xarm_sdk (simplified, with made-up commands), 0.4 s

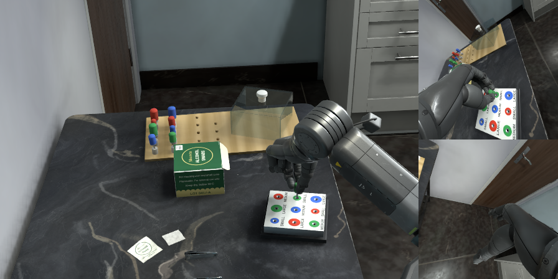R 565 -148 236, 0 0 -100, 100 0 0, 96, tips 15 -12 123, 21 106 124, 4 106 125, -13 107 122, -28 104 102. L 405 420 61, 3 -3 -100, -74 67 -5, 4, tips 15 -37 124, 24 -56 125, 7 -55 125, -10 -43 56, -22 -42 51. Camera 63 1330 796, 42 -73 -55, -88 -47 -5
right.set_servo_cartesian([564.7, -147.6, 236.3, -179.8, 0.1, 90.0])
right.set_gripper_position(850)
right.move_thumb(14.9, -12.0, 123.1)
right.move_index(21.1, 105.6, 124.2)
right.move_middle(4.0, 106.3, 125.3)
right.move_ring(-12.5, 106.7, 121.6)
right.move_little(-28.1, 104.3, 102.2)
left.set_servo_cartesian([405.4, 419.6, 60.9, -177.3, -0.2, -132.2])
left.set_gripper_position(32)
left.move_thumb(14.7, -36.8, 124.1)
left.move_index(23.7, -55.9, 124.9)
left.move_middle(6.8, -54.8, 125.3)
left.move_ring(-10.0, -43.2, 56.0)
left.move_little(-22.1, -42.2, 50.8)

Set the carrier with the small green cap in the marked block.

right.set_servo_cartesian([564.7, -147.7, 236.3, -179.9, 0.0, 90.0])
left.set_servo_cartesian([405.4, 419.7, 57.3, -177.3, -0.2, -132.2])
left.set_gripper_position(0)
left.move_thumb(14.7, -36.8, 125.0)
left.move_index(23.7, -55.0, 124.9)
left.move_middle(6.8, -53.8, 125.3)
left.move_ring(-10.1, -43.4, 56.0)
left.move_little(-21.6, -41.8, 51.1)
